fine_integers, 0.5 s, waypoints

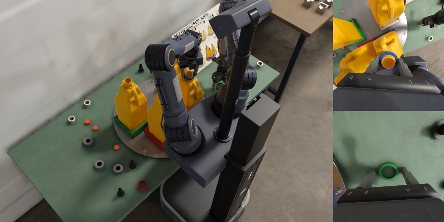R 291 -392 -1, 0 0 -100, -17 -99 0, 76. L 271 -79 361, 0 1 -100, -49 -87 0, 54. Base. Camera -463 775 1620, 42 -40 -81, -69 -72 0
29126,-39224,-86,-31271,2622,-11,7642,27070,-7886,36065,-30363,7860,29,5416,0,0,0

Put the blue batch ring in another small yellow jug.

29124,-39231,-41,-31277,2626,-9,7642,27076,-7893,34454,-30441,7707,9,4468,33,26,-4
